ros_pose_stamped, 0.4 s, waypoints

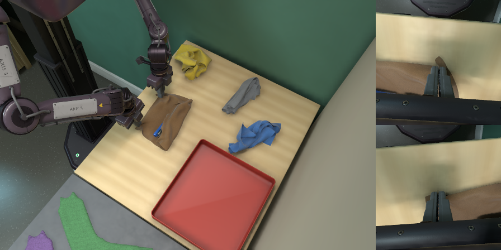R 315 -63 817, 10 16 -98, -2 99 16, 2. L 315 99 818, 10 -16 -98, 2 99 -16, 2. Base. Camera 799 -510 1957, -24 42 -88, 85 53 2
right_pose: {position: {x: 0.3151, y: -0.0634, z: 0.8174}, orientation: {x: -0.005, y: 0.995, z: 0.081, w: 0.050}}
right_gripper: {position: 0.0016}
left_pose: {position: {x: 0.3150, y: 0.0988, z: 0.8178}, orientation: {x: 0.004, y: 0.995, z: -0.079, w: 0.052}}
left_gripper: {position: 0.0020}
base: {forward: 0.0000, left: 0.0000, turn_left: 0.000}

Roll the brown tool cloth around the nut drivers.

right_pose: {position: {x: 0.3148, y: -0.0685, z: 0.8163}, orientation: {x: -0.002, y: 0.997, z: 0.067, w: 0.049}}
right_gripper: {position: 0.0227}
left_pose: {position: {x: 0.3145, y: 0.1036, z: 0.8157}, orientation: {x: 0.005, y: 0.997, z: -0.067, w: 0.047}}
left_gripper: {position: 0.0230}
base: {forward: -0.0001, left: -0.0001, turn_left: 0.000}
